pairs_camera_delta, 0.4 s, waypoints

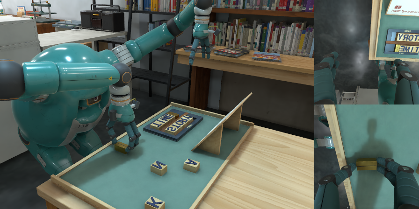R -115 128 891, -2 92 40, 84 23 -50, 48, tips 0 -33 146, 12 32 147, -12 32 147. L 181 -201 1172, -1 92 39, -55 32 -77, 126, tips 0 75 145, 12 -74 147, -12 -74 147. Base. Camera 1242, 1 -92 -39

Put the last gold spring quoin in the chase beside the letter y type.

R: position x=+0 y=+1 z=+0 grip=-20 thumb thumb_x=+0 thumb_y=+22 thumb_z=-6 index index_x=+0 index_y=-17 index_z=-4 middle middle_x=+0 middle_y=-17 middle_z=-4 | L: position x=+0 y=+0 z=+0 | base forward=+0 left=+0 turn_left=+0.0
